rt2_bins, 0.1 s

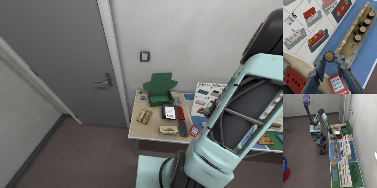R 408 -309 142, 37 -36 -86, -69 -72 1, 27. Base. Head 6 46. Camera 0 143 748, 69 7 -72, 10 -100 0

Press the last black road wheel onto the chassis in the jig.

0 120 113 123 128 128 129 253 128 128 128 128 128
